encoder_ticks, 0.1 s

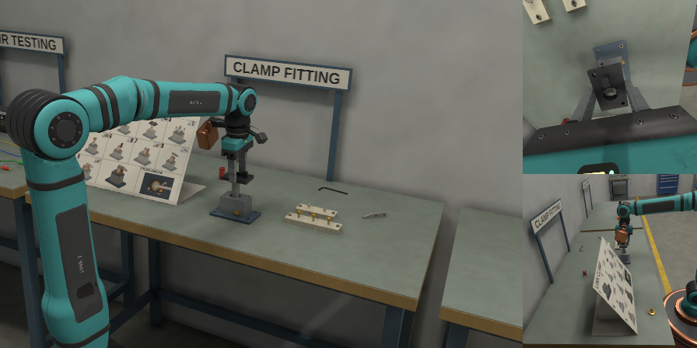R joints 14 -10 107 1 78 -104, 556 -121 988, 8 0 -100, -100 1 -8, 52. Camera -683 -714 1482, 87 36 -34, 40 -91 5
2210,1933,3265,2063,2941,865,52

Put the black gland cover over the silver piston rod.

2209,1941,3263,2057,2957,868,42
